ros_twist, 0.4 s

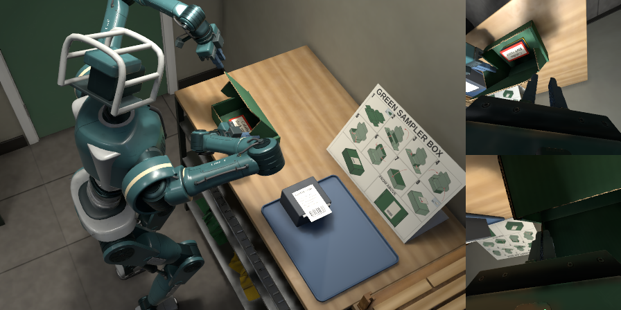R 442 -89 109, 93 -6 -37, 7 100 4, 2. L 429 140 263, 39 -13 -91, 60 79 15, 23. Base. Camera -161 -985 1490, 30 51 -81, 88 -47 3

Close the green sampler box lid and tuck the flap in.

right_twist: {linear: {x: 0.000, y: 0.000, z: 0.000}, angular: {x: 0.00, y: 0.00, z: 0.00}}
right_gripper: {position: 0.000}
left_twist: {linear: {x: 0.081, y: -0.120, z: 0.041}, angular: {x: 0.45, y: 0.34, z: -1.12}}
left_gripper: {position: 0.054}
cmd_vel: {linear: {x: 0.000, y: 0.000}, angular: {z: 0.000}}
